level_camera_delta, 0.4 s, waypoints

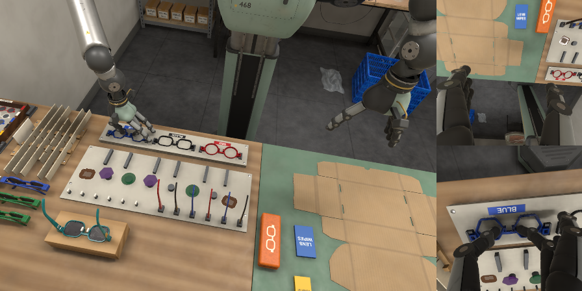R -274 786 656, 3 100 -3, 99 -4 -17, 29, tips 0 -25 145, 23 87 141, 0 21 146, -23 87 140. L 399 488 448, 0 100 0, -99 0 16, 126, tips 0 76 145, 23 -74 147, 0 -74 147, -23 -74 147. Base. Camera 815, 6 79 61, 100 -8 0

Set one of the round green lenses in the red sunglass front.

R501469488500493500516t500491500i500512492m500510500r500511492 L500500500 B500500500
